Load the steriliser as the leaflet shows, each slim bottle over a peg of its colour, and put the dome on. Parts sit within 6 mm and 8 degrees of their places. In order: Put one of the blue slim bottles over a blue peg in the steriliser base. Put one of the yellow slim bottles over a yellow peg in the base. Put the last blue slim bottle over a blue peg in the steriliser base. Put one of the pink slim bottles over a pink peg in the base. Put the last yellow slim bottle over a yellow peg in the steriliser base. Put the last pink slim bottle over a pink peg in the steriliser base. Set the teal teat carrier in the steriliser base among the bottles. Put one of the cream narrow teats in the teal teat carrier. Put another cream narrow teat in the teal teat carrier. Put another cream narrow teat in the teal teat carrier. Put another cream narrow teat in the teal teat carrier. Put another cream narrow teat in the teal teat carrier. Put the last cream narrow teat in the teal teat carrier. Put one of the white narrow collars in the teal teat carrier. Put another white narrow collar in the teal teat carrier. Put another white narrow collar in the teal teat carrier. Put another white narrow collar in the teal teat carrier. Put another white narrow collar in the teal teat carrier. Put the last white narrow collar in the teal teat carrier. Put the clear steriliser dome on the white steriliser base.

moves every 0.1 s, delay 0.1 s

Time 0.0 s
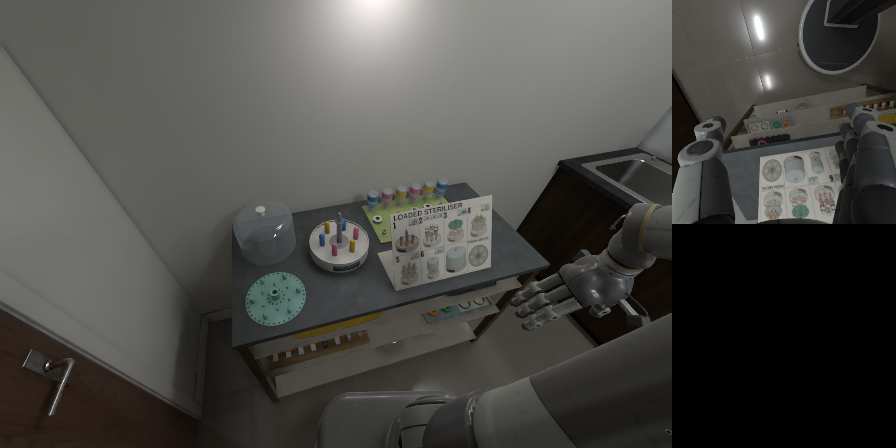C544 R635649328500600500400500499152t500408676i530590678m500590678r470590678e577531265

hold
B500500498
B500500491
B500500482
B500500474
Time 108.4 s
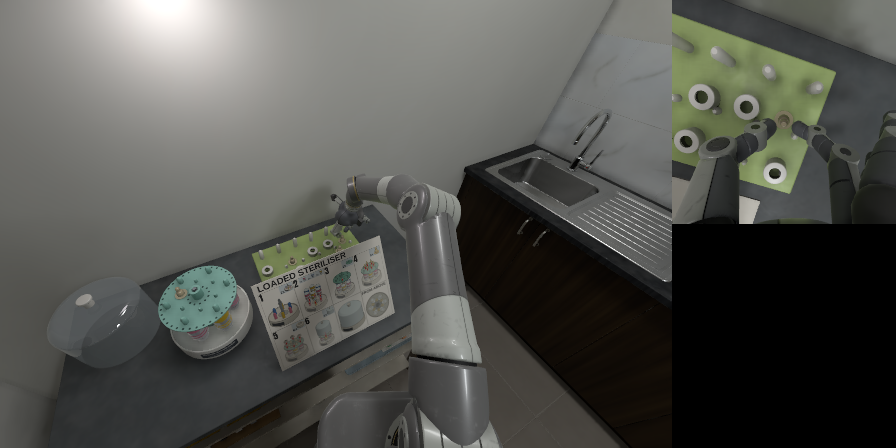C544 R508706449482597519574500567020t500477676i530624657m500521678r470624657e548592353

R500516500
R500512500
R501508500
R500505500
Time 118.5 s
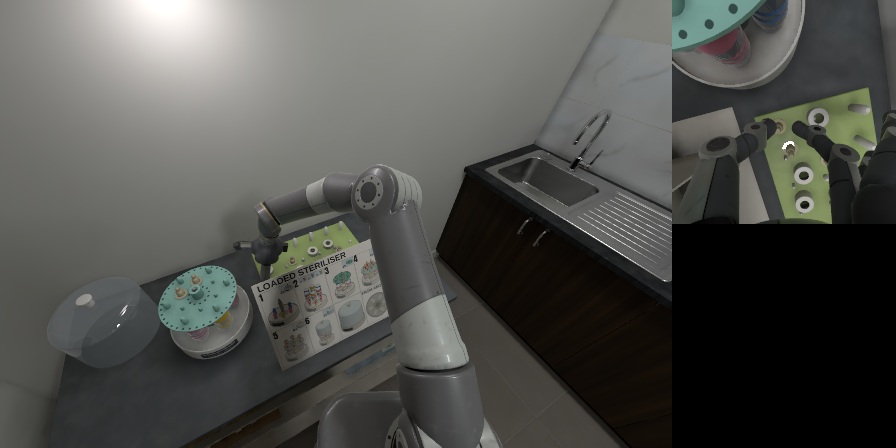C544 R439698390475597495481500598020t500478676i530624657m500521678r470623659e523576346

R512517498500492500500
R507510499500496500500
R504505500500498500500
hold
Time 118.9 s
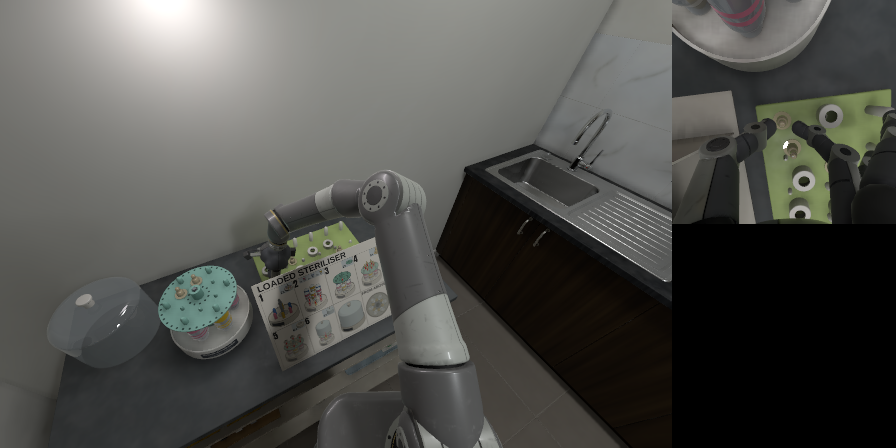C544 R443705389475597492471500596020t500478676i530624657m500521678r470623659e527581348

R501501500
hold
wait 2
R500508499501499500500t500497500m500502500
R500515499
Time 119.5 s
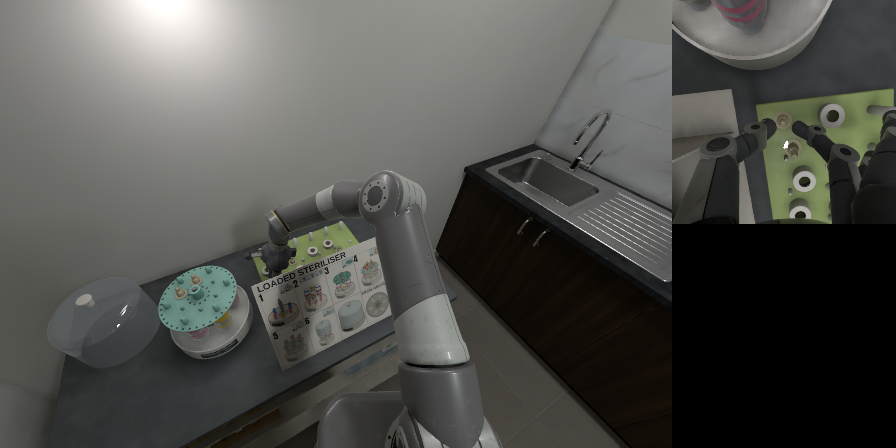C544 R443706389475597492470500595020t500478676i530624657m500521678r470623659e527582349

R500516499
R500512501
R500508500
R500504500
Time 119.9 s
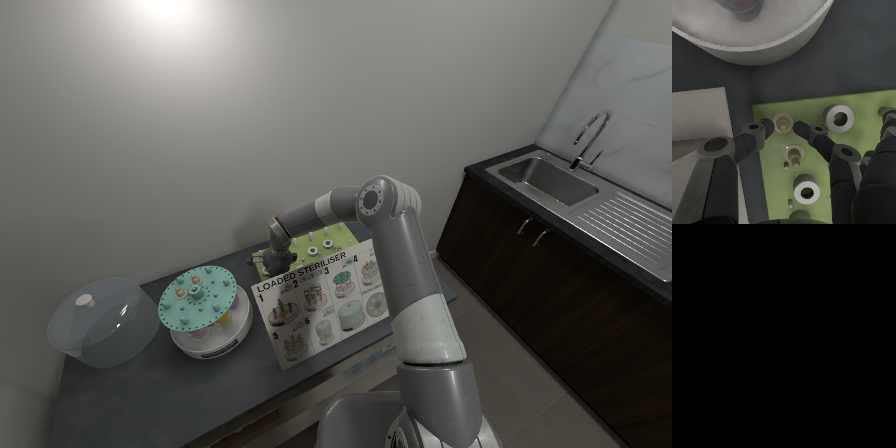C544 R443712389475597493469499595025t500475676i530624657m500523679r470623659e526585350

R500502500
hold
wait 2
Rt500506500m500494500r500502498
hold
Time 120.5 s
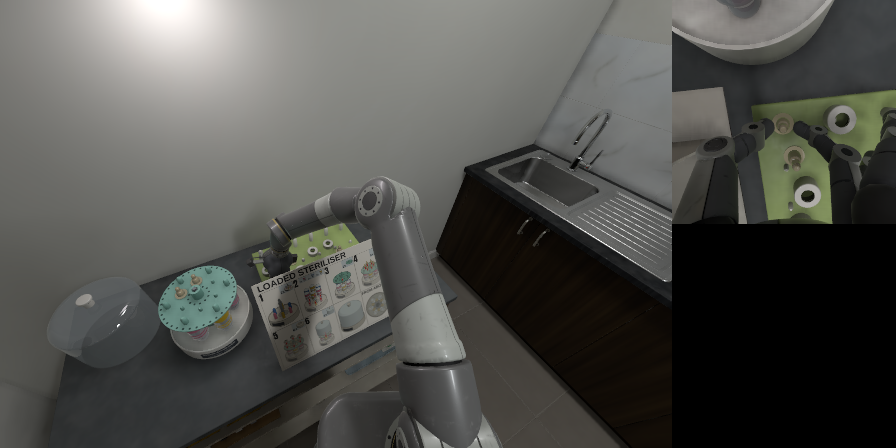C544 R443713389475597493469499595025t500475676i530624657m500523679r470623659e526586350

Rt500506500m500494500
Rt500506500m500494500
Rt500506500m500494500
Rt500506500m500494500
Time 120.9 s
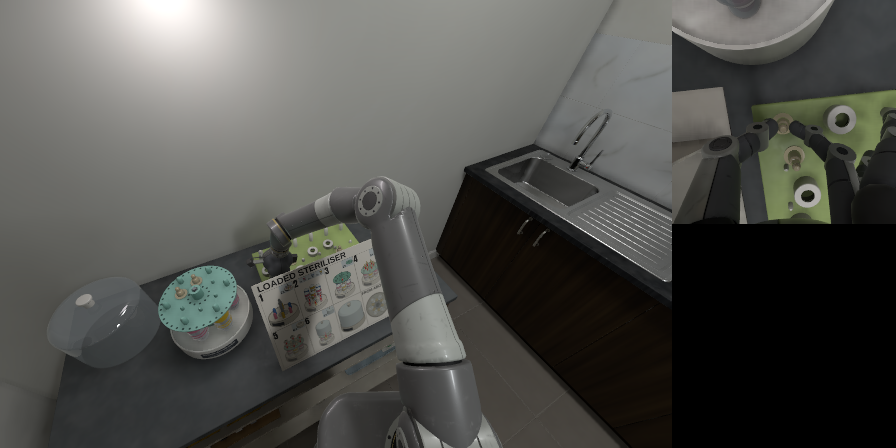C544 R443713389475597493469499595012t500481676i530624657m500516679r470622659e526586350

Rt500502499m500497499
R500501500t500502498i500497503m500496497r500501499
R500497500i500495504r500499500
R500489500i500494505m500496498r500499501
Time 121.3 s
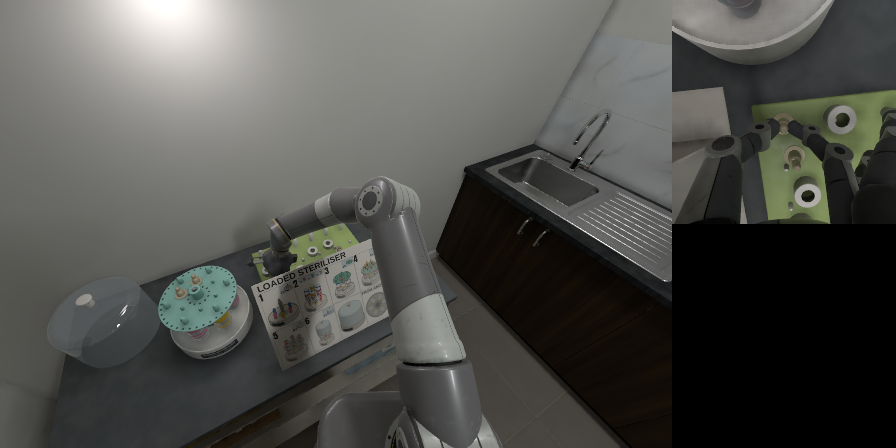C544 R443713389475597493469499595009t500483676i530623658m500514678r470621660e526586350

R500477500i500495504e506488496
R500465499e508481493
R501456500i500497502r500501499e507474489
R500451500e507473487
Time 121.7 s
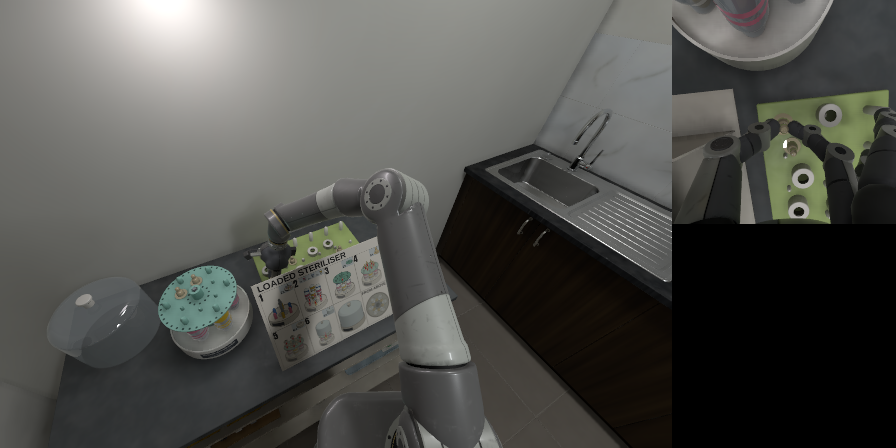C544 R443701389475597493470499595009t500483676i530617663m500515678r470620661e528580348

R499449499e507475487
R500449500r500499501
R496451498499501499500
R487455493499502499500
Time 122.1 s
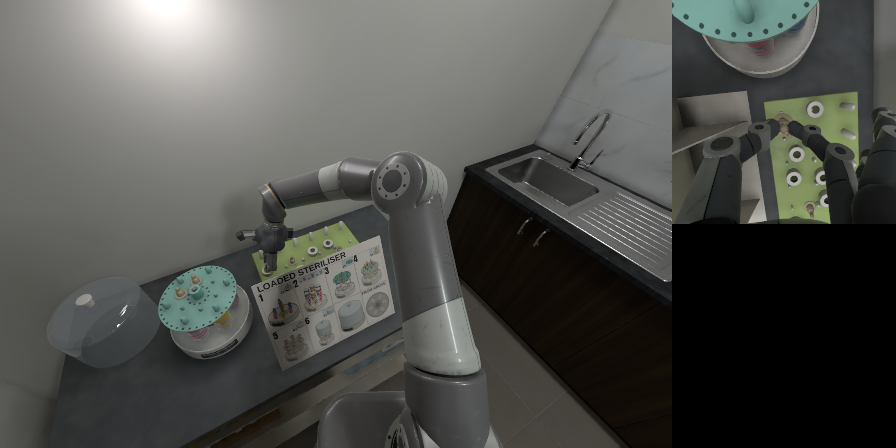C544 R443678389475597493470499595009t500483676i530615664m500515678r470620661e531568342

R476465487499504500500
R465476482500507500500
R458483479500508500500
R456486478500508500500e474497492
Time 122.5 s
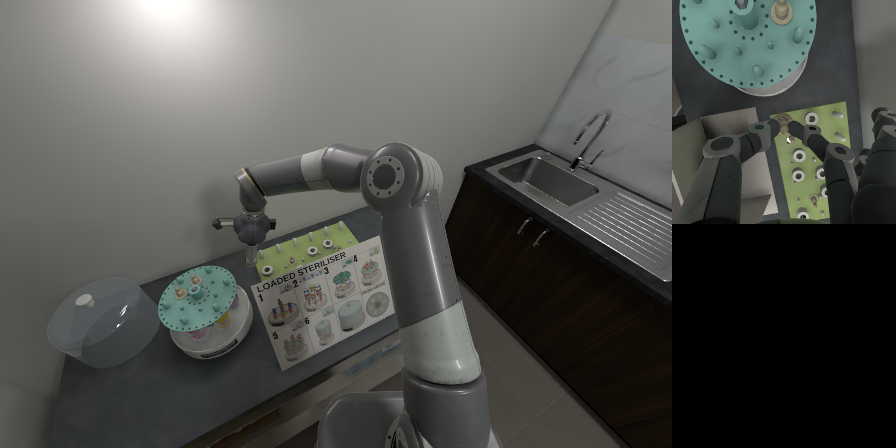C544 R431664382475597495478499598009t500483676i530615664m500515678r470619662e525560335

R457491478500508500500
R458498479500508501500
R463505481500507501500
R473510486500505500500
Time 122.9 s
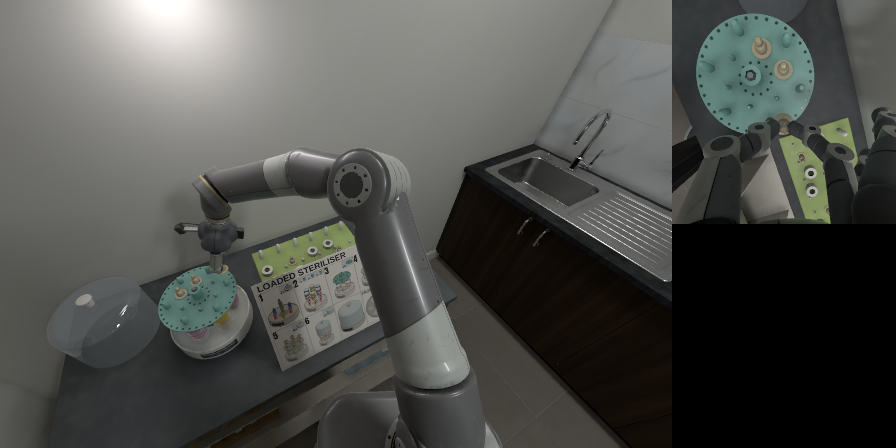C544 R412661373474597498490500600009t500483676i530615664m500515678r470619662e513560332

R484510492500504500500
R492507496
R496504498
R498502499
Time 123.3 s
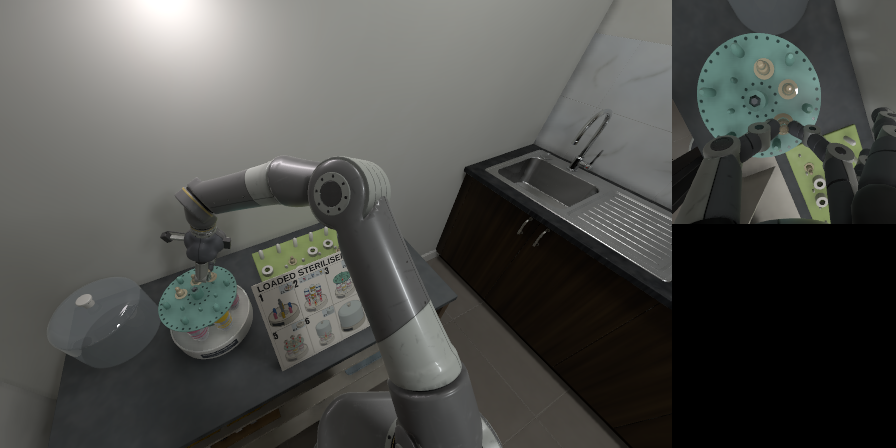C544 R405665370475597499495500600009t500483676i530615664m500515678r470619662e506562331

hold
R500500500
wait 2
R500506500
R500512500
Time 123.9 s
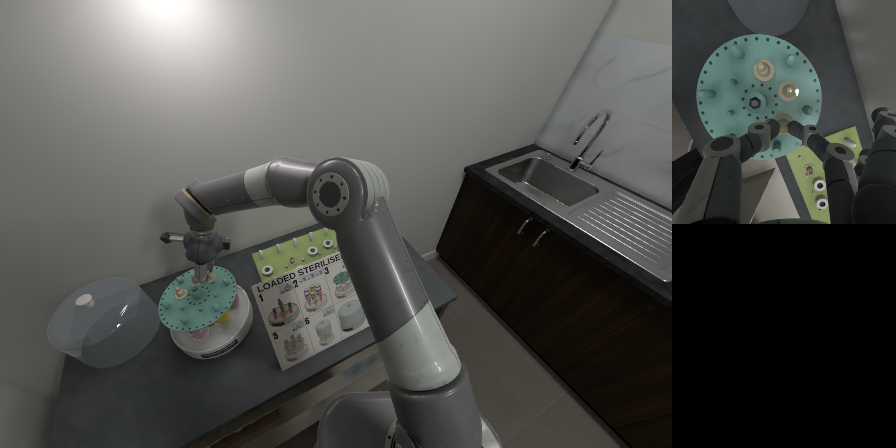C544 R404666370474597499495500600009t500483676i530615664m500515678r470619662e505562331

R500512500
R500509500
R500505500
R500503500
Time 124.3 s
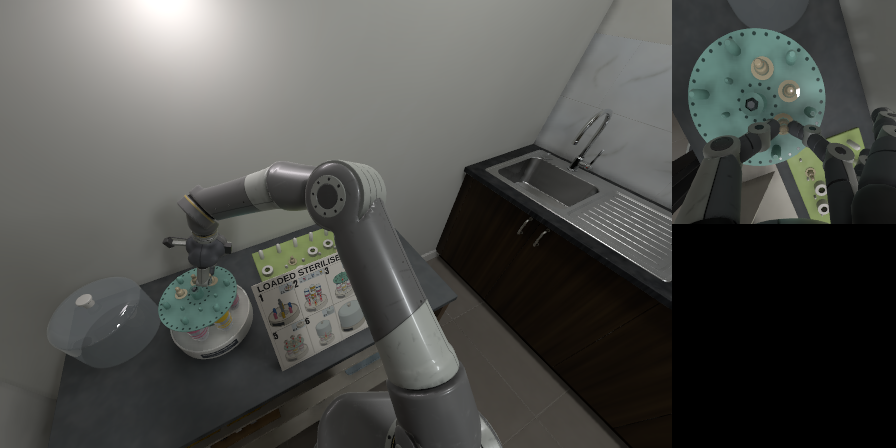C544 R404670369474597499495500600009t500483676i530615664m500515678r470619662e504564332

hold
R501501500500501500500
hold
hold
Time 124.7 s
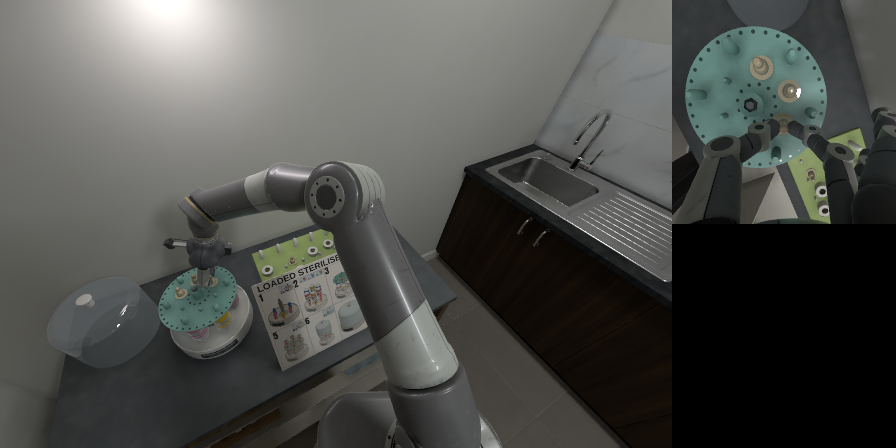C544 R404671370474597499495500600009t500483676i530615664m500515678r470619662e504565332

Rt500502500m500497499
Rt500501500m500499500
Rt500499500m500501500
R500500500t500498500m500502500
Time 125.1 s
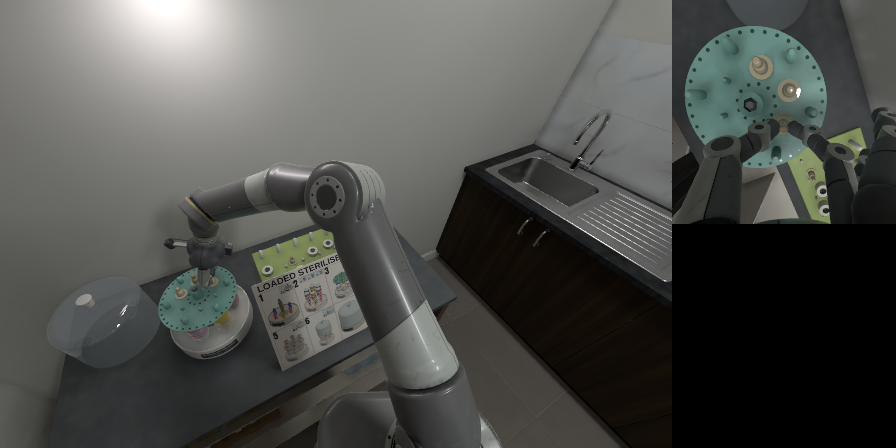C544 R404671370474597499496500600009t500482676i530615664m500515678r470619662e504565332

Rt500496500m500503500
Rt500495500m500504500
Rt500497500i500503498m500504500r500502499
Rt500498500i500506496r500504497
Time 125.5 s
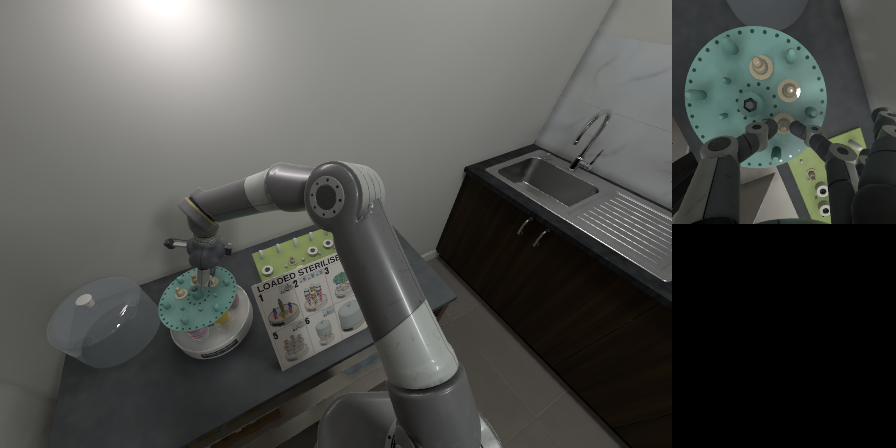C544 R404672370474597499496500600017t500479676i530616664m500518678r470619662e504565332

Ri500507495r500504496
Ri500505496r500504496
R500499500i500503497r500503497
R501493500
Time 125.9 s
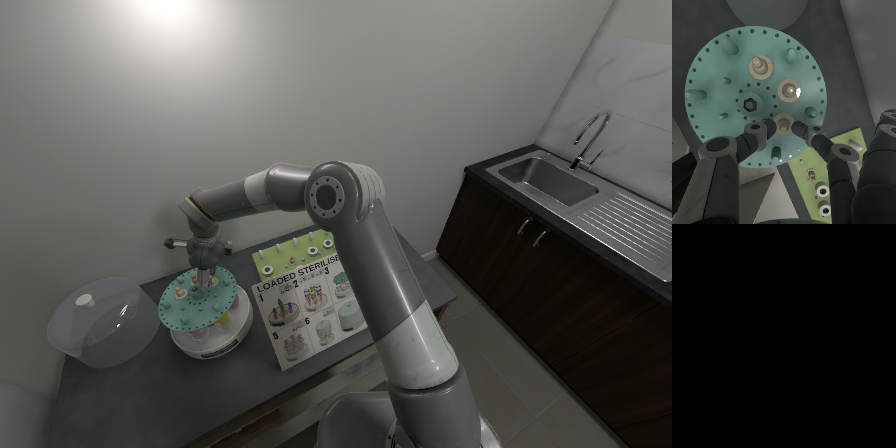C544 R404672370474597499496500600020t500478676i530623659m500520678r470623659e504565332

R502486502i500502498r500502499
R507479508500501500500i500504496
R514479516500503499500
R524492526500505498500e513498504
